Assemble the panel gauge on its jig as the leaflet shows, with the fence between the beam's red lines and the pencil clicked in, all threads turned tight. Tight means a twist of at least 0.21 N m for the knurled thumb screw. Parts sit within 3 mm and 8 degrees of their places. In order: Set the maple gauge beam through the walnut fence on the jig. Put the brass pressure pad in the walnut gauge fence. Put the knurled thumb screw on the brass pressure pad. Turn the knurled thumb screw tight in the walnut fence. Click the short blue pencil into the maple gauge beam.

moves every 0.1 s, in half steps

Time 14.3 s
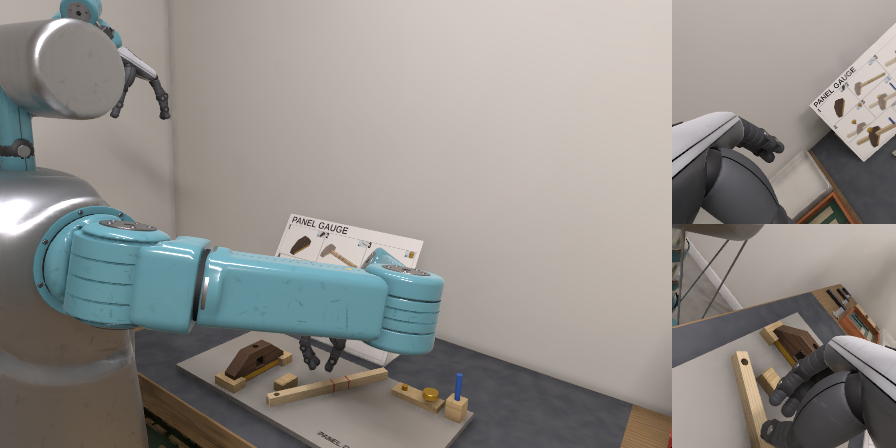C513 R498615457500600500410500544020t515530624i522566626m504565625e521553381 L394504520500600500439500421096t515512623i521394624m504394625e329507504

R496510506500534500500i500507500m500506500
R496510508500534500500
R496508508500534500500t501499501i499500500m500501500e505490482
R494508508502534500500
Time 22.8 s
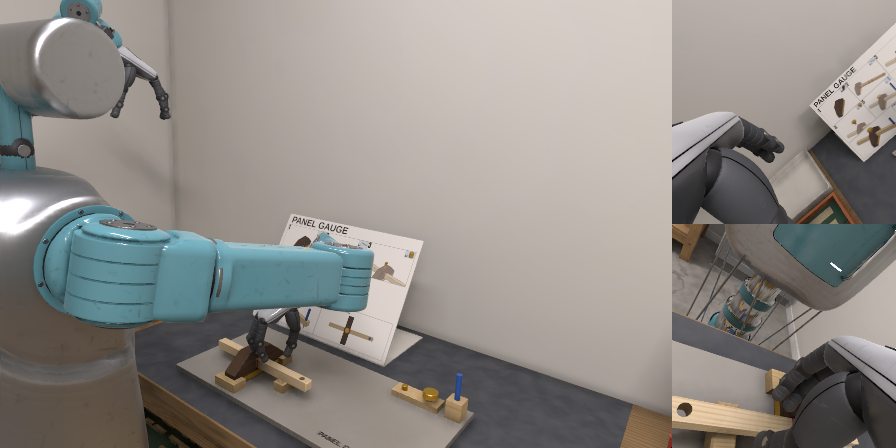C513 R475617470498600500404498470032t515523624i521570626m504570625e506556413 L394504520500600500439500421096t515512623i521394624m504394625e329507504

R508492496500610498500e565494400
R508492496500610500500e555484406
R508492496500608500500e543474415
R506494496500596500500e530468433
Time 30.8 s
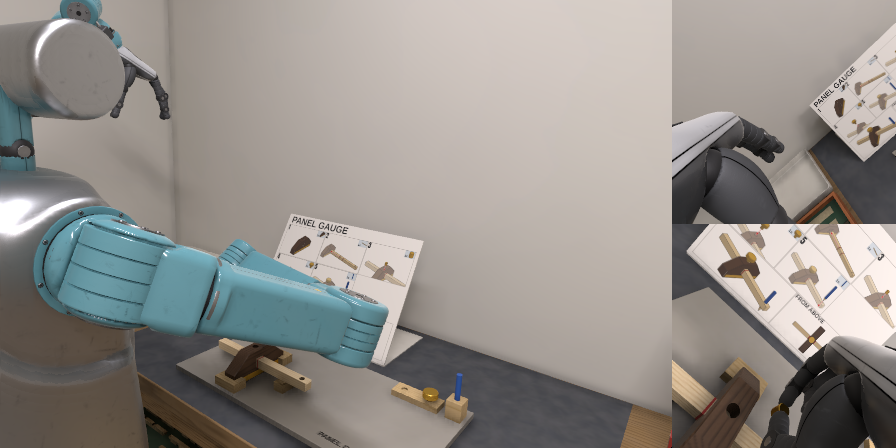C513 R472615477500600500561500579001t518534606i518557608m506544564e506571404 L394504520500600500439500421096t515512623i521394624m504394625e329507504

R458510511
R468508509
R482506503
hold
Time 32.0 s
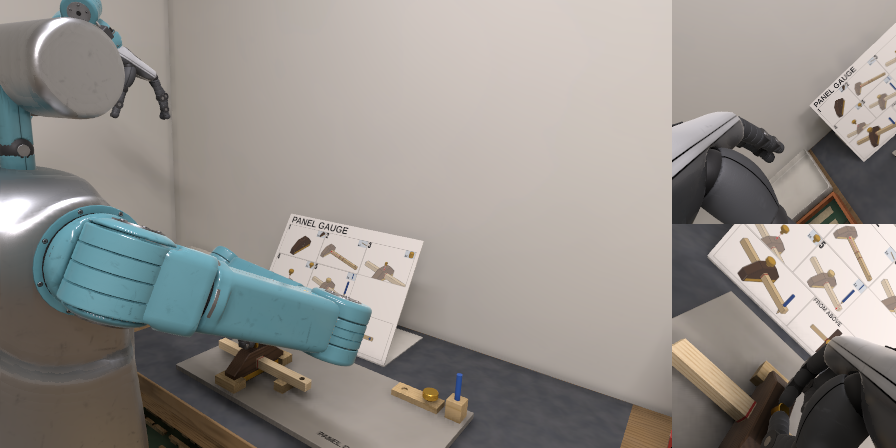C513 R464619479500600500561500579001t518534606i518557608m506544564e502573408 L394504520500600500439500421096t515512623i521394624m504394625e329507504

R500506500
hold
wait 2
Rt500501499i500498499
R500500500500502500500t500499500i500499500
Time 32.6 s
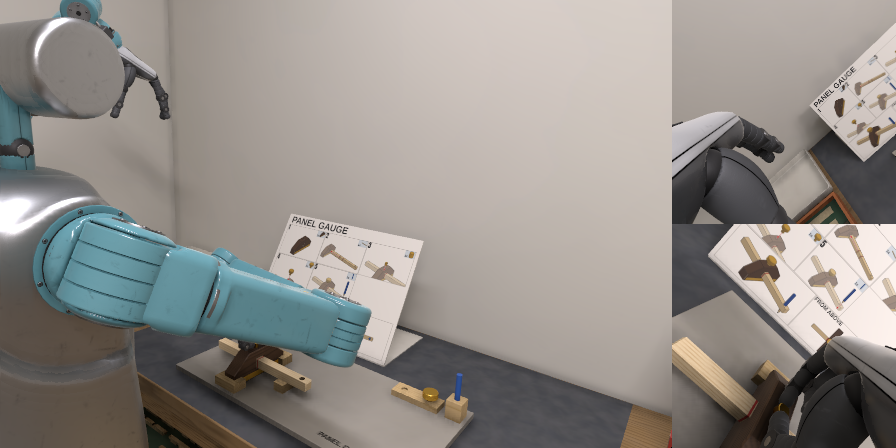C513 R464620479500600500561500579001t518534606i518557608m506544564e502573408 L394504520500600500439500421096t515512623i521394624m504394625e329507504

Ri500501500
R500500500500500500500t500498500i500502500
Rt500498500i500503500
R500498500t500497500i500503500
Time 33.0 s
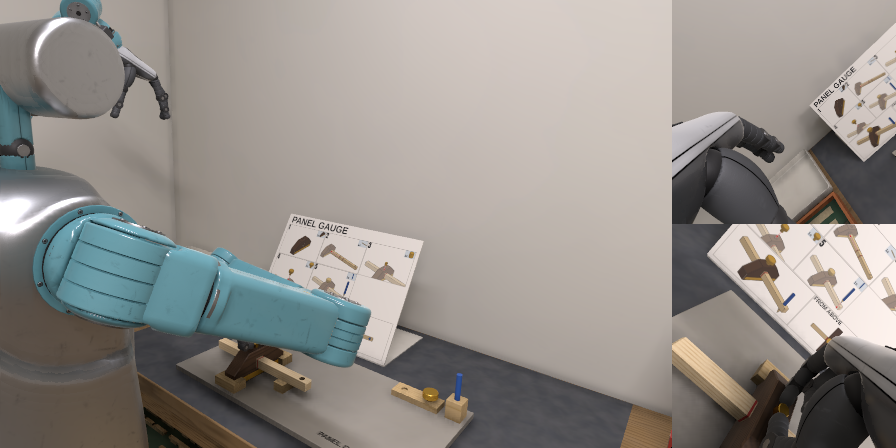C513 R464620479500600500561500579004t518533606i518559608m506544564e502573408 L394504520500600500439500421096t515512623i521394624m504394625e329507504

R500480500t500495500i499507500m500500504
R502462500t500497500m500500506
R514460496t500499500i499504499m500500506
R524468493i500501500m500500506
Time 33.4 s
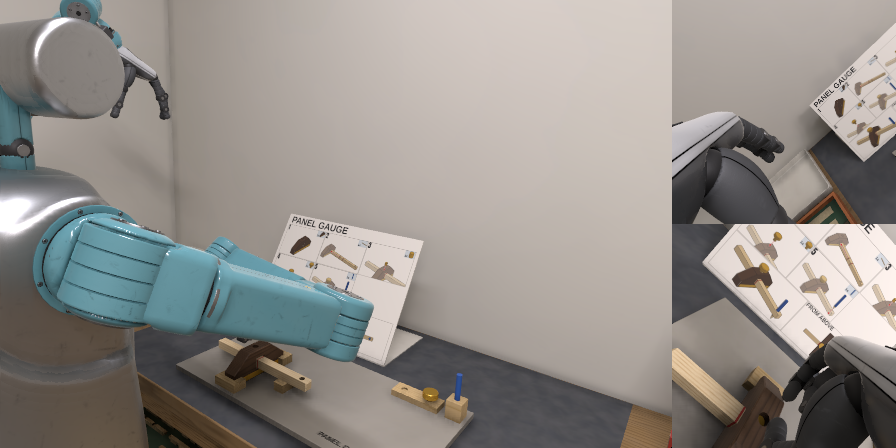C513 R465614479500600500561500579011t518528606i517565608m506544570e503571408 L394504520500600500439500421096t515512623i521394624m504394625e329507504

R520482495
hold
hold
Rm500500501
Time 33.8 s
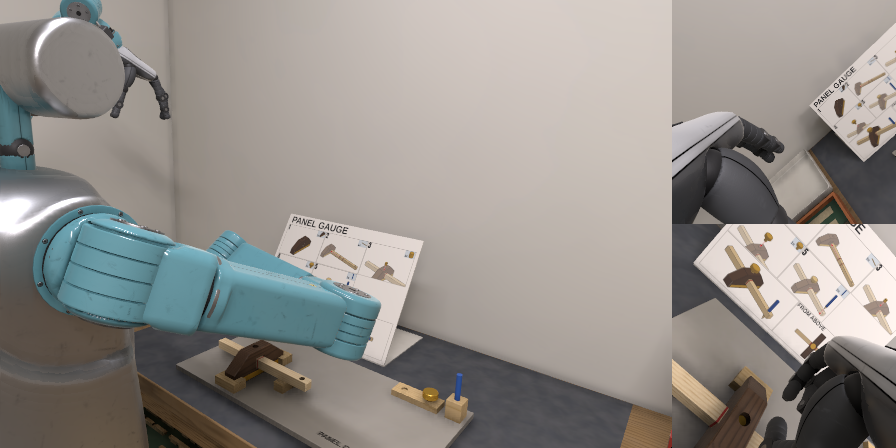C513 R468611478500600500561500579011t518529606i518565608m506544574e505569407 L394504520500600500439500421096t515512623i521394624m504394625e329507504

hold
Rt500497505i499504506m499500505
Rt500487514i500516515m499502521
Rt500473518i501531517m498522542
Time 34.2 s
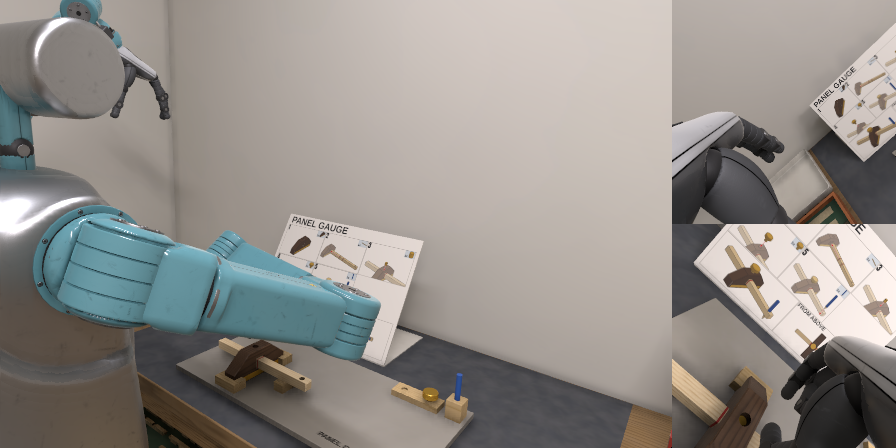C513 R468611478500600500561500579023t518522615i517576620m506543587e505569407 L394504520500600500439500421096t515512623i521394624m504394625e329507504

Rt500468513i503531510m500552545
Rt500471504i505520502m501554530
Rt497484499i506509499m502542510
Rt497493498i504505499m501521500
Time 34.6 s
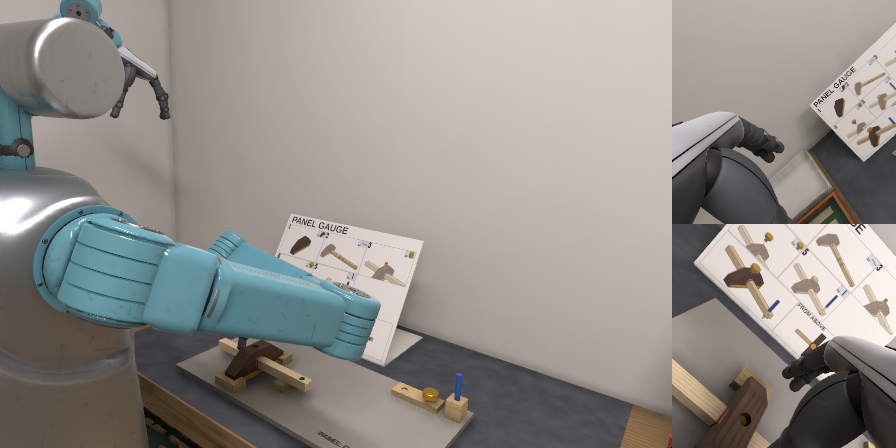C513 R468611478500600500561500579095t517490624i522603625m506597626e505569407 L394504520500600500439500421096t515512623i521394624m504394625e329507504

hold
R502500500500498500500t499503501i501498500m500498499
R518500495500494500500t500509501i500491501m500490500e517490485
R538500489500490500500t500514501i500486501m500488500e531484465
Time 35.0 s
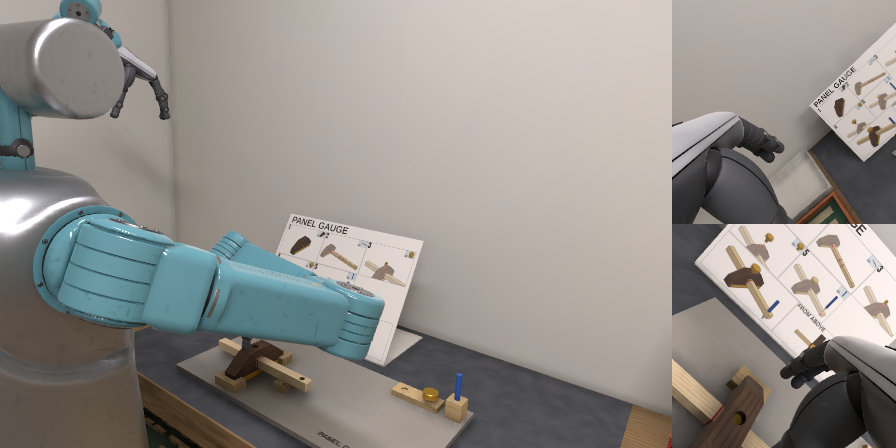C513 R470611477501600500559500581089t515494625i524598626m506599625e506569406 L394504520500600500439500421096t515512623i521394624m504394625e329507504

R565500482500484500500t500513500i500488500m500488500
R583500477500478500500t500511500i500489500m500488500
R595500473500476502500t500511500i500489500m500488500
R601498473500474502500t500514500i500488500m500488500
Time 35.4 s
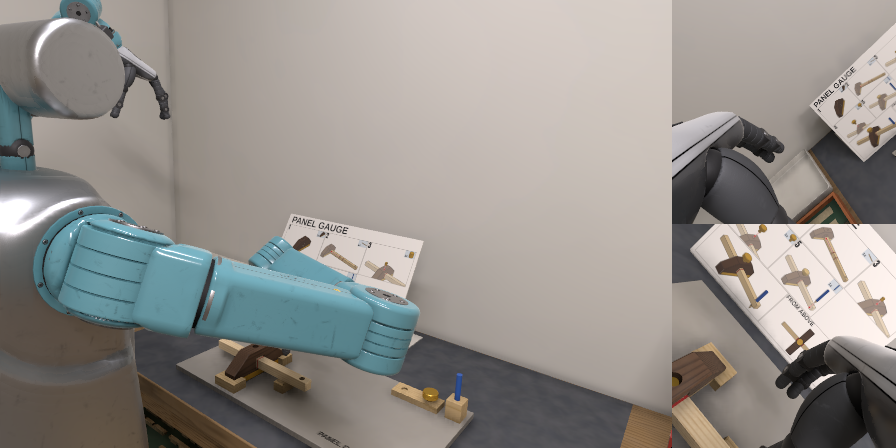C513 R488611472500600500545500589059t515509625i524583626m506584625e515565390 L394504520500600500439500421096t515512623i521394624m504394625e329507504

R603500471500472500500t500501500i500498500m500496500
R601500471500472500500t500505500i500499500m500498500e525468421
R601500471500474500500t500500499i500498500m500498500
R603500473500474500500t500503500i500495500m500495500
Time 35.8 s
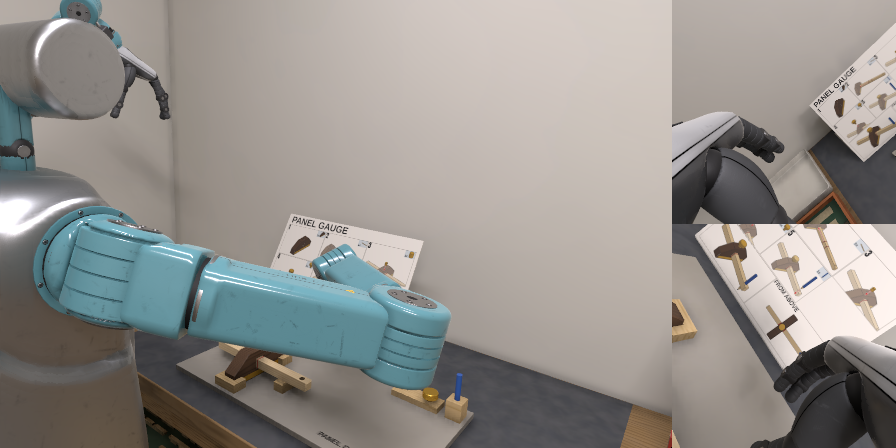C513 R510611466500600499526501597050t515514624i524579626m506579625e521559373 L394504520500600500439500421096t515512623i521394624m504394625e329507504

R603498473500472500500t500504500i500495500
R603500471500472500500i500499500m500499500
R601500471500472500500t500508499i500497499m500497499
R599504471500474500500t499500500i500499500m500499500
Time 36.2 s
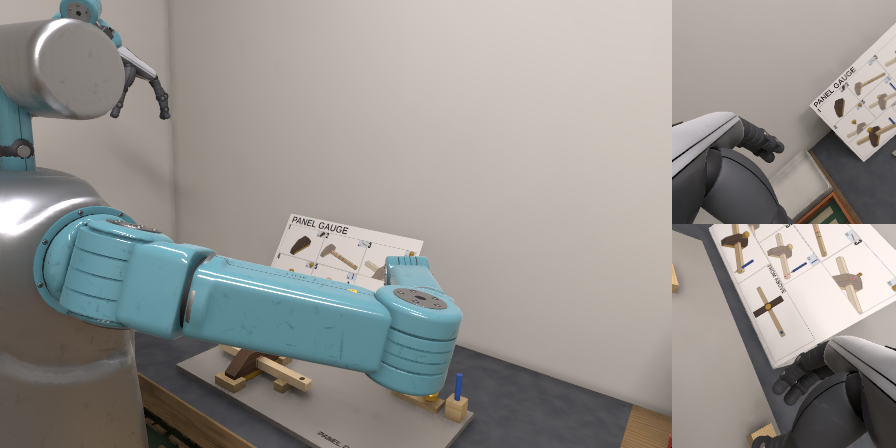C513 R529611461500600499508501600043t515518624i524576625m506576625e522556366 L394504520500600500439500421096t515512623i521394624m504394625e329507504

R595512473500478500500t500503500i500497500m500497500
R585522475500484500500t500498500i500501500m500501500
R565526480500490498500t500499500
R542524485500496498500i500501500
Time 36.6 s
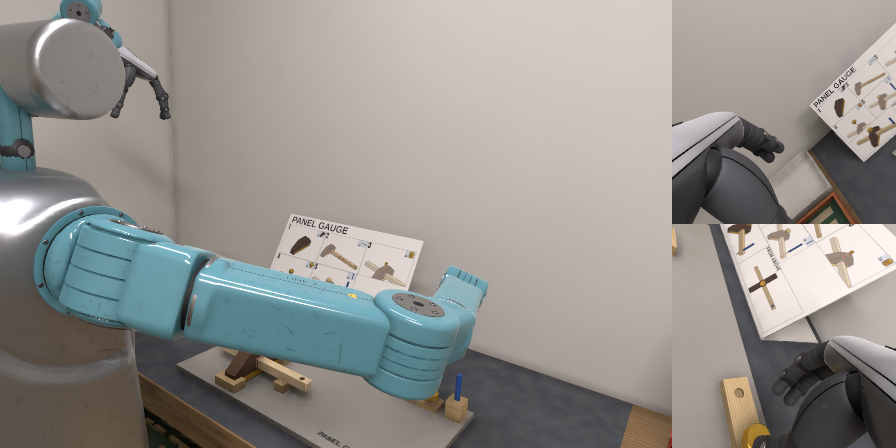C513 R547615456499600500496500600041t515519624i524575625m506575625e521558368 L394504520500600500439500421096t515512623i521394624m504394625e329507504

R520516493
hold
R500500500
hold
R500502500
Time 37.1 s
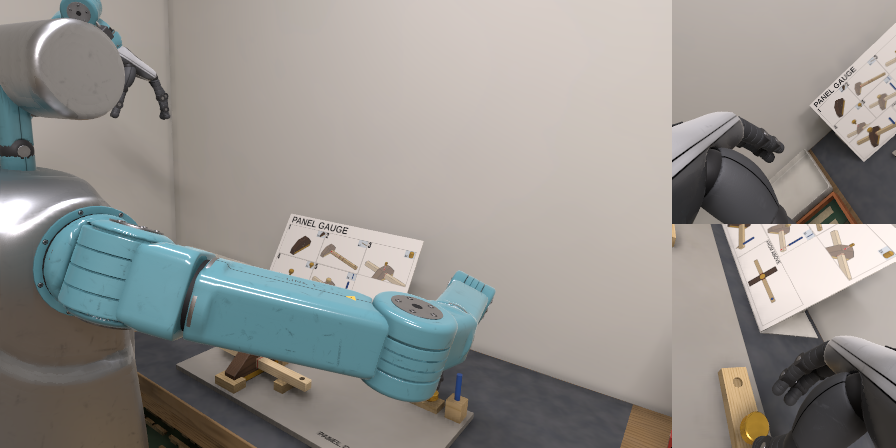C513 R550617455500600500496500600042t515519624i524575625m506576625e521559368 L394504520500600500439500421096t515512623i521394624m504394625e329507504

R500512500
R500524500
R500532500e498506506
R500532500t500503500i500497500m500498500
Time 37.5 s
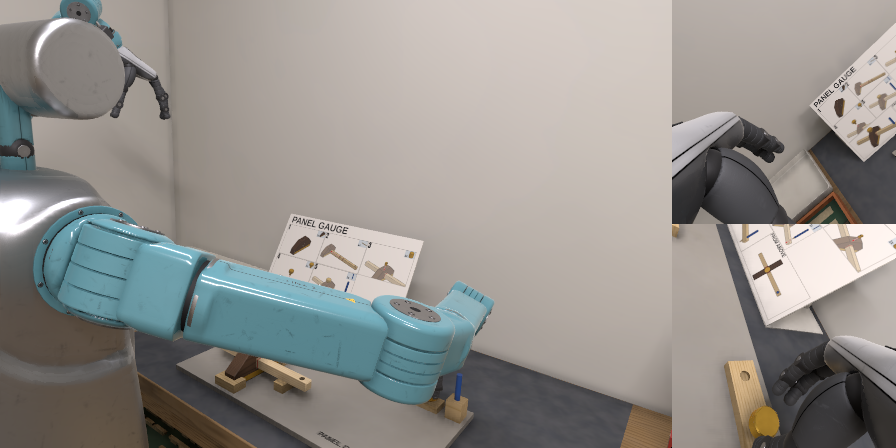C513 R550622455500600500496500600042t515519624i524575625m506576625e521560369 L394504520500600500439500421096t515512623i521394624m504394625e329507504

R500526500t500505500i500495500m500496500
R500522498i500495500m500496500
R500512500t500504500i500495500m500496500
Rt500504500i500495500m500496500
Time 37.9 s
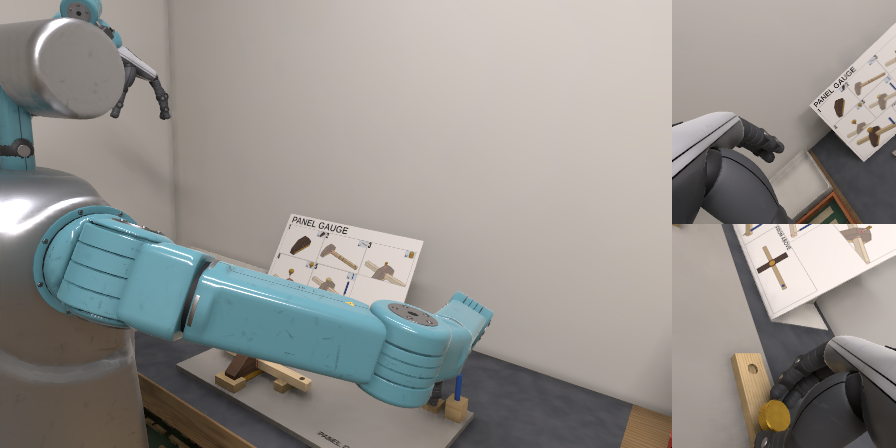C513 R550626455500600500496500600033t515523624i524570625m506572625e520562370 L394504520500600500439500421096t515512623i521394624m504394625e329507504

Ri500495500m500496500
Rt500504500i500495500m500496500
Rt500504500i500495500m500496500
Rt500499500i500499500m500496500
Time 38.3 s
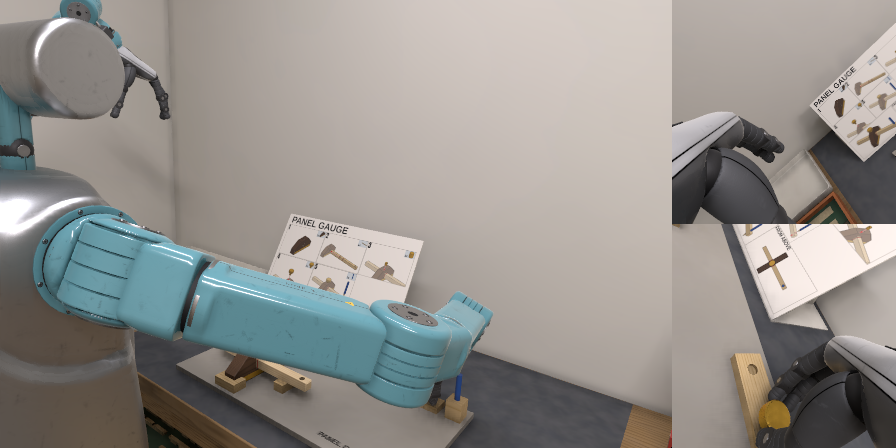C513 R550626455500600500496500600025t515526625i524565626m506566625e520562370 L394504520500600500439500421096t515512623i521394624m504394625e329507504

R500498500m500496500
R500492500m500498501
R500486500500498500500t501508499i500496499m500500499
R500482500500484500500t501513498i499494499m500498499
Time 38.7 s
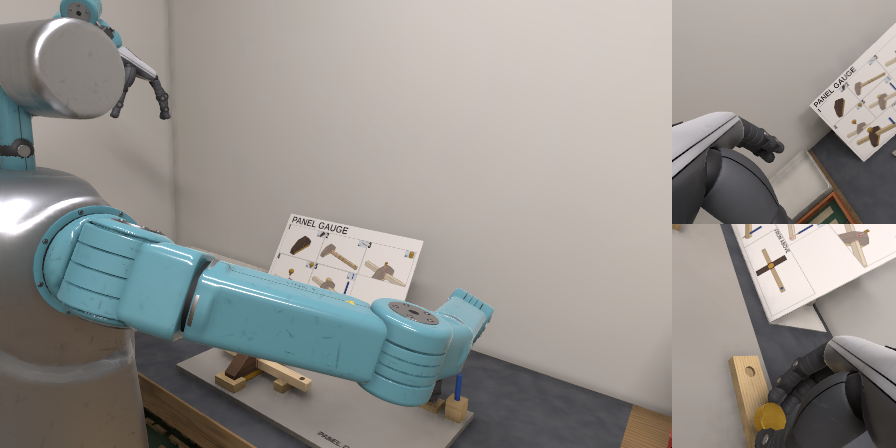C513 R550624455500600500495500600025t515525624i524565626m506565626e520561370 L394504520500600500439500421096t515512623i521394624m504394625e329507504

R500478500500470500500t501511498
R496466502500462500500t500505498i500497499
R490456504500462500500t500503499i500497499m500498499
R464456511500462500500t499496502i501500501m500499501
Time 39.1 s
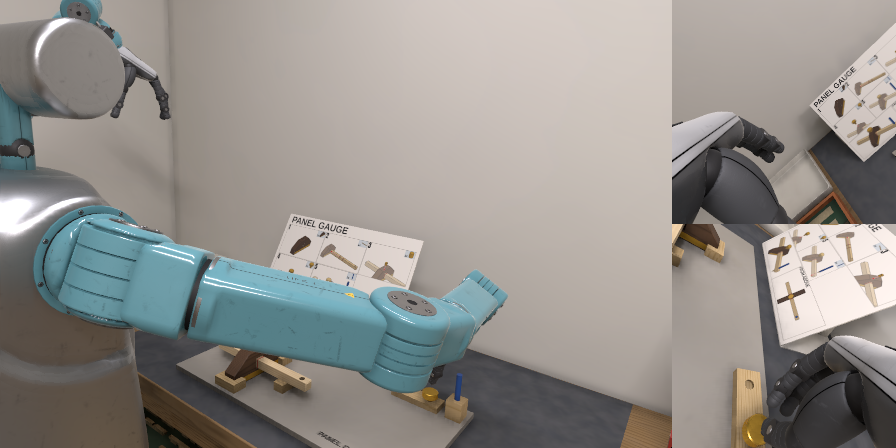C513 R548616455500600500467500595010t516535622i523558624m506562624e520560374 L394504520500600500439500421096t515512623i521394624m504394625e329507504

R437466518500462500500t499498502i500498501m500497501
R417478523500462500500t499499502
R405488527498462502500t500504500i500495500m500495500e498496512
R399490529498462502500t500505500i500495500m500495500e497496520
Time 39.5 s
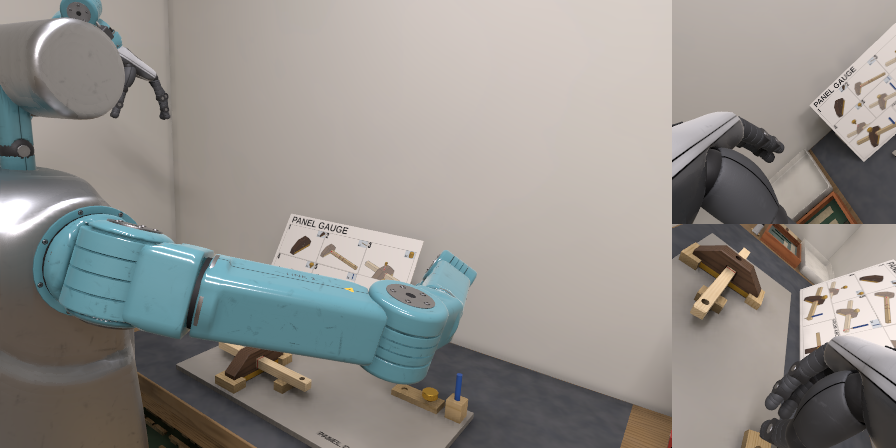C513 R530612461500600500442501581008t515535624i524556625m506558625e520559377 L394504520500600500439500421096t515512623i521394624m504394625e329507504

R399490529500462502500t500505500i500495500m500495500e497498528
R399490527500462502500t500504500i500495500m500495500
R399490527500462500500t500504500m500495500
R399490529500462500500t500505500
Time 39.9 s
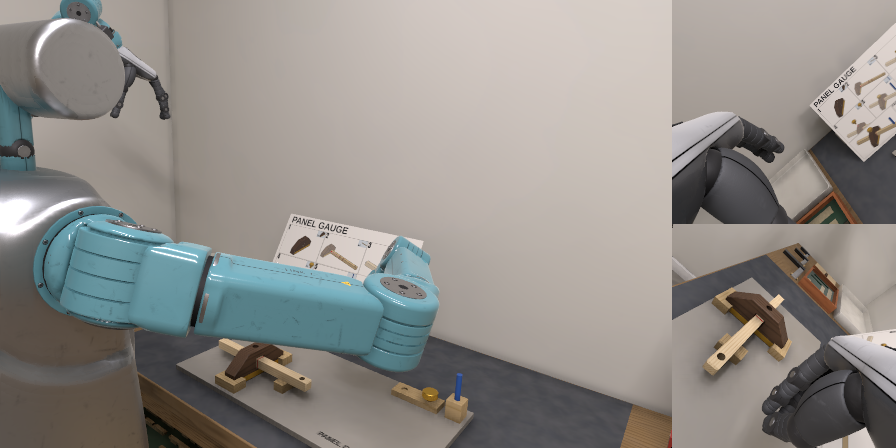C513 R508610466501600500421501562000t515540624i524551626m506552626e519559383 L394504520500600500439500421096t515512623i521394624m504394625e329507504

R399490529500462502500t500502499i500498499m500499499
R399490529500462502500t501507497i499496498m500497498
R401490529500462500500t501512496i498494498m500494497
R409494525500462500500t501510497i498495498m500495498e476496559
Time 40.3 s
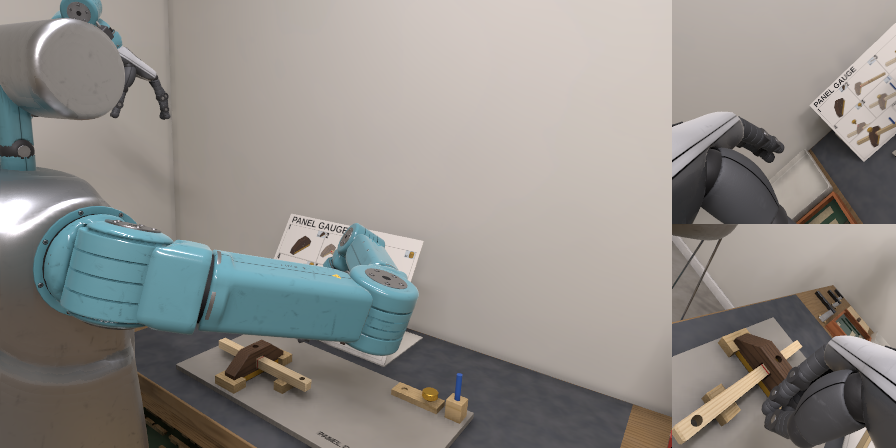C513 R486607473500600500407500537000t515543624i524550625m506550624e515560395 L394504520500600500439500421096t515512623i521394624m504394625e329507504

R419498523500462500500t500502500i499498500m500499500
R433500520500462502500
R443502516500462502500i500498499
R448506514500462500500
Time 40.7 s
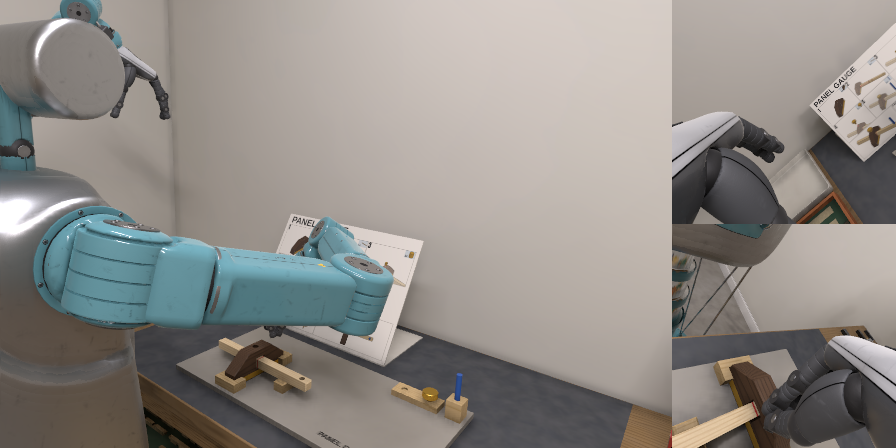C513 R472608476500600500400500509000t515541624i523549625m506550625e509560407 L394504520500600500439500421096t515512623i521394624m504394625e329507504

R450506514500462500500i500499499
R454506513500462500500
R464506511500460500500
R480506507500446500500i500501500
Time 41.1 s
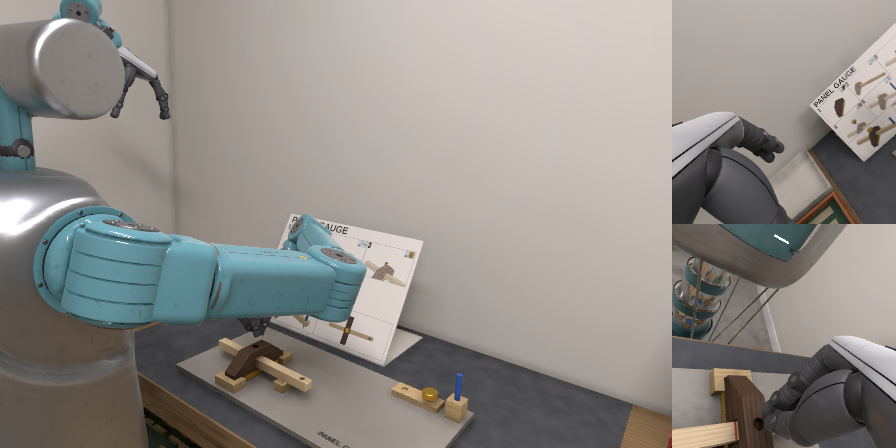C513 R464609479500600500402500478000t515541624i523548625m506550625e500560418 L394504520500600500439500421096t515512623i521394624m504394625e329507504

R492504502500430500500
R498504500500422500500e438476558
R500504500500428498500
R500502500500454498500
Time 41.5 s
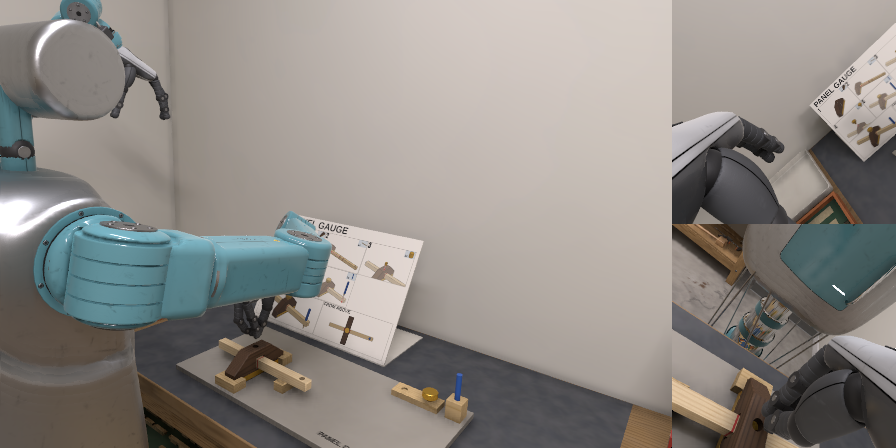C513 R463610479500600500424500436000t515541624i523548625m506550625e488557429 L394504520500600500439500421096t515512623i521394624m504394625e329508504

R500500500i501502500
hold
hold
Rt500502499
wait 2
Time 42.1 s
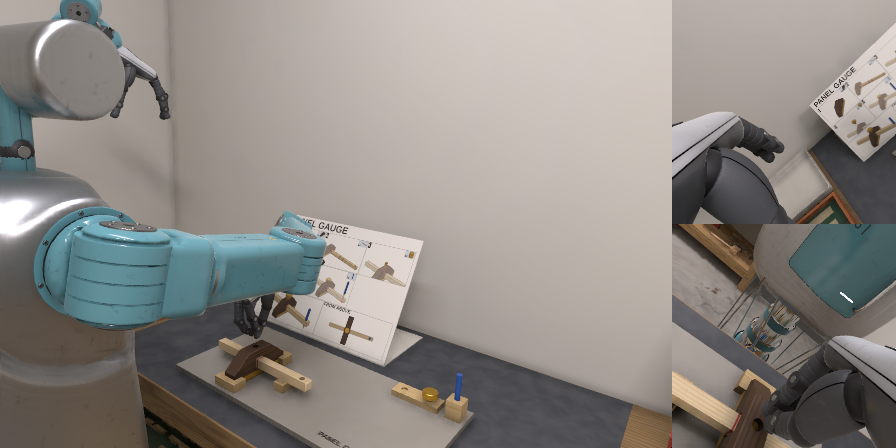C513 R463610479500600500429500430000t514540624i524548625m506550625e486556431 L394504520500600500439500421096t515512623i521394624m504394625e329508504

Rt500504498
Rm500499500
R514500496500512500500t500500499i502507501m500502500
R534500491500528500500t500489501i502516502m500512501
R555500484500546500500t500479501i503524501m501525502
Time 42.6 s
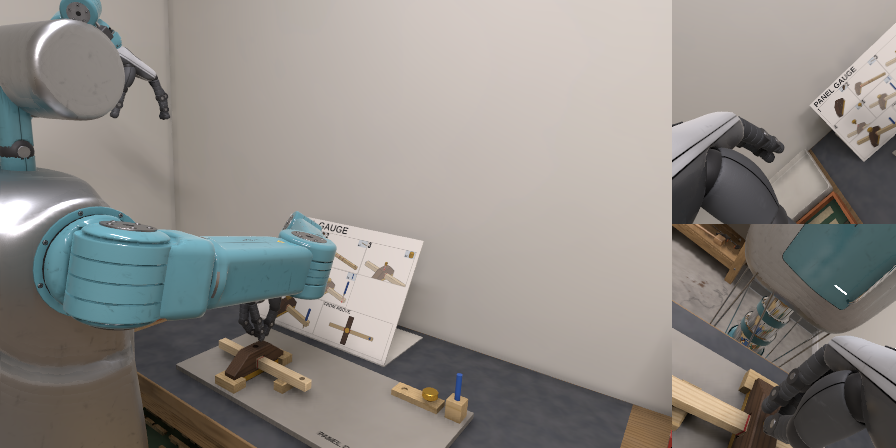C513 R468610478501600500419500441006t514536624i525556627m506556625e490557428 L394504520500600500439500421096t515512623i521394624m504394625e329508504

R569500480500558500500t500479501i500523500m500518500
R575500478500564502500i499514500m500514500
R575500478500566502500i498507499m500506499e566504424
R575500478500566500500
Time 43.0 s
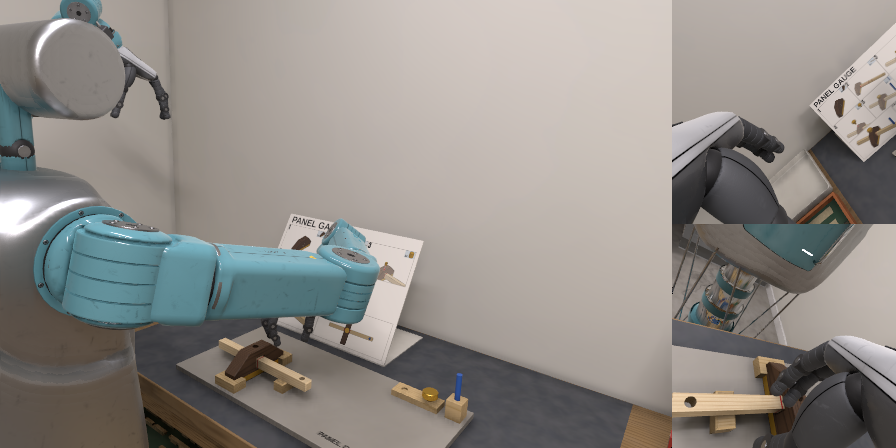C513 R484610473500600500401500485041t514518625i524575626m507575626e505559413 L394504520500600500439500421096t515512623i521394624m504394625e329507504

R577500478500566500500t501500500
R577502478500566500500
R577500478500566500500
R577500478500564500500
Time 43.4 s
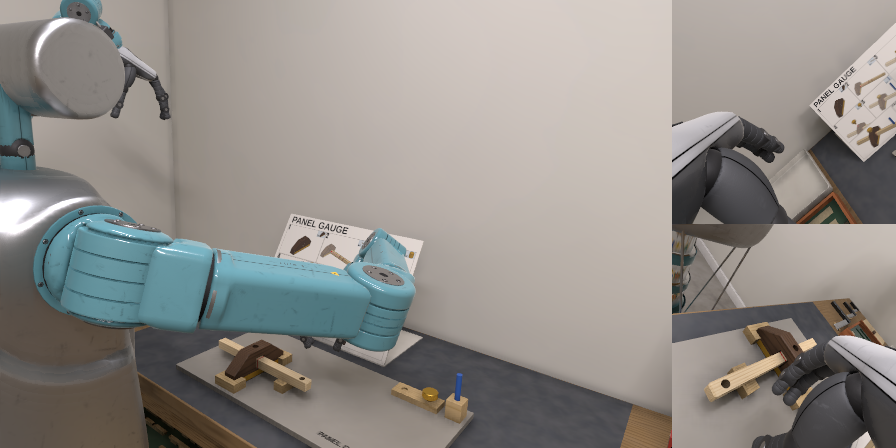C513 R500610469500600499406500534042t515519625i524576625m507576625e514560397 L394504520500600500439500421096t515512623i521394624m504394625e329507504

R575500478502564500500e530492425
R575500478502566500500
R577498478500566500500
R577500478500566500500
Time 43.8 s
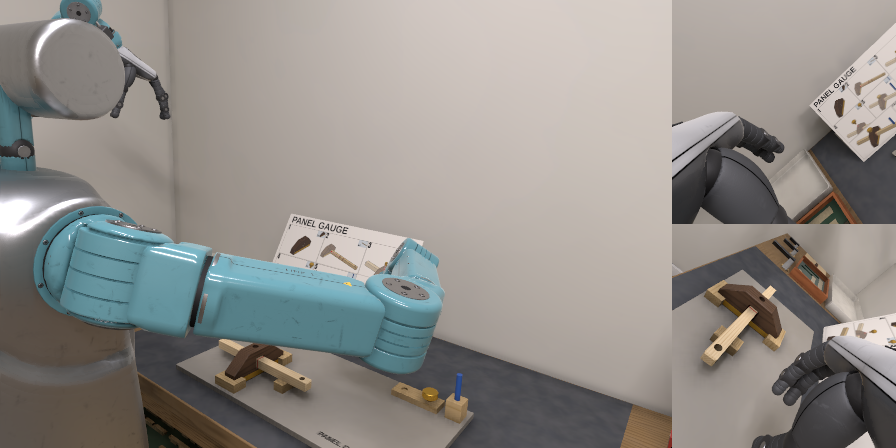C513 R517610464500600500433500574042t515519625i524576625m507576625e520558381 L394504520500600500439500421096t515512623i521394624m504394625e329507504

R575500478500566500500
R575500478500564500500
R575502478500564498500
R573506480500560498500
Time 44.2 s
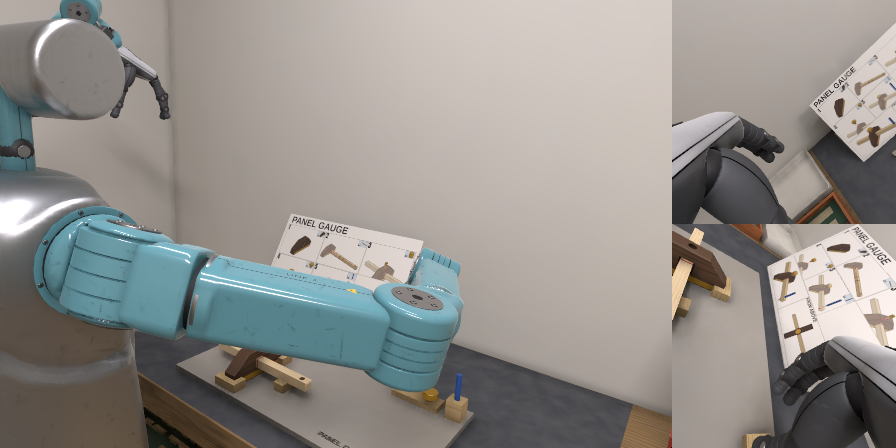C513 R533610460500600500475500597042t515519625i524576625m507576625e522557370 L394504520500600500439500421096t515512623i521394624m504394625e329507504

R569512480500552500500e503488472
R561516482500534500500
R554520486500514500500
R546524487
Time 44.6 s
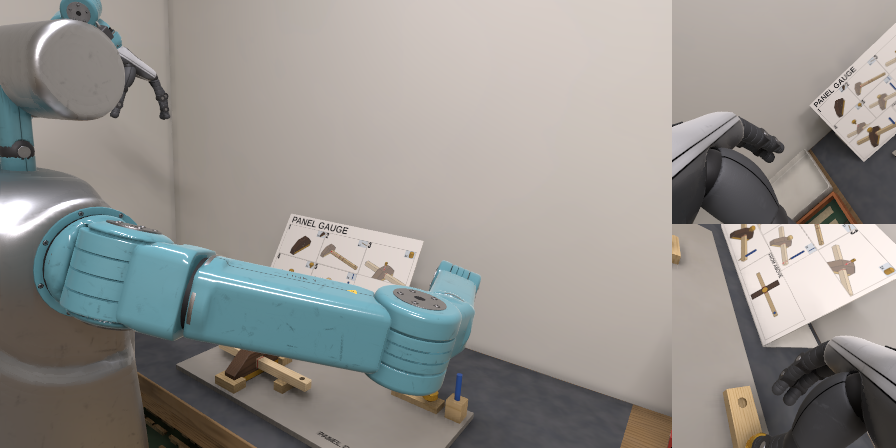C513 R546614456499600500496500600042t515519625i524576625m507576625e522556367 L394504520500600500439500421096t515512623i521394624m504394625e329508504

R538526489
R524518493500500498500
R510506496
hold
hold
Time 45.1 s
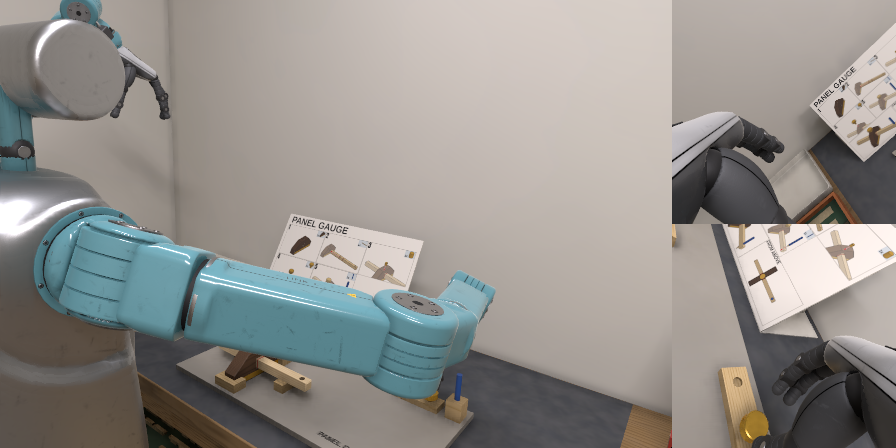C513 R550617455500600500496500600042t515519625i524576625m507576625e521558368 L394504520500600500439500421096t515512623i521394624m504394625e329508504

R500514500
R500528500
R500534500
R500532502t500504500i500497500m500497500
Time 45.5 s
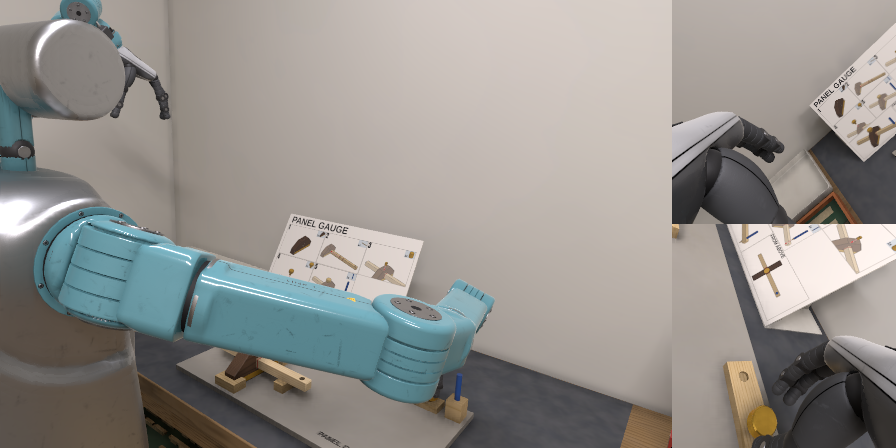C513 R550621455500600500496500600042t515519625i524576625m507576625e521560369 L394504520500600500439500421096t515512623i521394624m504394625e329508504

R500528502t500506500i500495500m500495500
R500520500t500506500i500495500m500495500
R500510500t500505500i500495500m500495500
R500504500t500505500i500495500m500495500
